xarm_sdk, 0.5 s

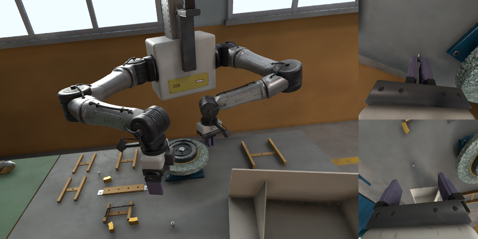R 600 -300 179, 0 0 -100, -88 47 0, 83. L 343 -19 43, 0 1 -100, 10 -100 -1, 9. Base. Camera 1073 -371 627, -83 26 -49, 34 94 -9
right.set_servo_cartesian([599.6, -299.5, 179.4, -179.9, -0.1, -118.2])
right.set_gripper_position(750)
left.set_servo_cartesian([342.5, -19.2, 42.5, -179.7, -0.1, 5.5])
left.set_gripper_position(78)
base.move(0.0, 0.0, 0.0)

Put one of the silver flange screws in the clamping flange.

right.set_servo_cartesian([599.8, -299.2, 179.4, -179.9, -0.1, -118.2])
left.set_servo_cartesian([357.1, -51.3, 128.9, -179.8, -0.2, 7.3])
left.set_gripper_position(2)
base.move(0.1, 0.0, 0.0)
